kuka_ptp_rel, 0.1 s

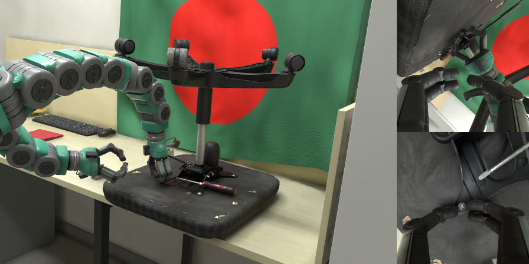R joints -6 21 9 10 -12 23 117, 807 -320 71, 12 -7 -99, -57 -82 -1, 14, tips 0 -16 130, 12 15 130, -12 15 131. L joints -30 16 -12 30 5 -24 -114, 682 -267 157, 75 -65 -13, 57 53 63, 12, tips 0 15 129, 12 -14 130, -12 -14 130. Camera -406 -931 591, 90 36 -25, 39 -92 7

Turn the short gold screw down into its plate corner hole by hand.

R: PTP_REL {A1 1.22, A2 -0.02, A3 -0.82, A4 0.11, A5 0.66, A6 -0.11, A7 -12.12}
R: GRIP(13.8)
L: GRIP(12.4)
